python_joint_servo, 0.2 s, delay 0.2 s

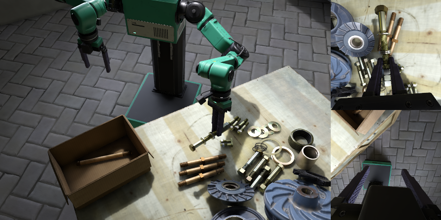R joints 127 32 -100 97 121 -97 63, 455 -93 287, 0 0 -100, 0 -100 0, 80. L joints 40 56 -19 100 54 -100 159, 531 409 166, 35 9 -93, -56 -77 -29, 15. Torso joints 538. Camera 1172 461 1060, -59 -23 -77, -32 95 -4
right.servo_j([2.208, 0.567, -1.747, 1.691, 2.120, -1.685, 1.107])
right.gripper.move(0.080)
left.servo_j([0.698, 0.980, -0.325, 1.742, 0.939, -1.747, 2.770])
left.gripper.move(0.015)
torso.move(0.538)

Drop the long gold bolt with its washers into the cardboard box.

right.servo_j([2.210, 0.570, -1.746, 1.695, 2.120, -1.684, 1.108])
left.servo_j([0.871, 0.795, -0.505, 1.769, 0.820, -1.776, 2.771])
left.gripper.move(0.000)
